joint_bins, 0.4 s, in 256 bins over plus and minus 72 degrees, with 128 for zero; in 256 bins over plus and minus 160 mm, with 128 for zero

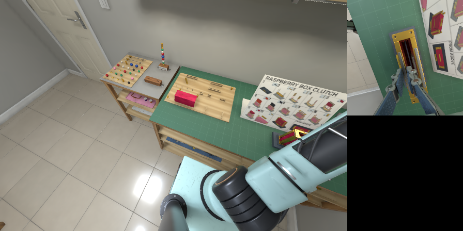R joints 33 51 -21 73 19 60 32, 455 -440 151, 0 -1 -100, 100 2 0, 12. Torso joints 399. Base. Camera -18 162 720, 48 21 -85, 40 -91 0

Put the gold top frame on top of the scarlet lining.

128 130 128 128 128 127 128 0 128 128 128 128
